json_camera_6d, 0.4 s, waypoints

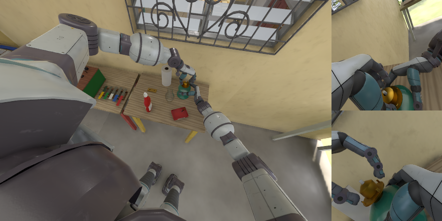R 159 -190 940, -81 -34 47, 54 -75 39, 99, tips 20 -8 153, 29 112 155, 6 109 155. L 161 -223 867, 0 46 89, -96 24 -13, 53, tips 21 -21 153, 34 -95 155, 9 -94 154. Base. Camera 835, 0 -45 -89
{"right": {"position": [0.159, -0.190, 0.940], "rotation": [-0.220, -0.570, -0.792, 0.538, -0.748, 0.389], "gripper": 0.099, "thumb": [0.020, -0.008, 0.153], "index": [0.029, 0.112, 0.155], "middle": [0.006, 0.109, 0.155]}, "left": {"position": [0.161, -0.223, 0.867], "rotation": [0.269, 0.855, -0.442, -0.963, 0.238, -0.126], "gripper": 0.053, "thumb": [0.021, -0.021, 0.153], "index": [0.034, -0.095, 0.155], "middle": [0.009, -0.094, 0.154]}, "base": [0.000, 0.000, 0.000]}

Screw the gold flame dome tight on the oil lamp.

{"right": {"position": [0.160, -0.190, 0.940], "rotation": [-0.217, -0.572, -0.791, 0.538, -0.747, 0.392], "gripper": 0.084, "thumb": [0.023, 0.030, 0.157], "index": [0.029, 0.081, 0.153], "middle": [0.006, 0.094, 0.153]}, "left": {"position": [0.161, -0.222, 0.867], "rotation": [0.629, 0.689, -0.360, -0.778, 0.557, -0.291], "gripper": 0.053, "thumb": [0.021, -0.021, 0.153], "index": [0.033, -0.096, 0.155], "middle": [0.009, -0.094, 0.154]}, "base": [0.000, 0.000, 0.000]}
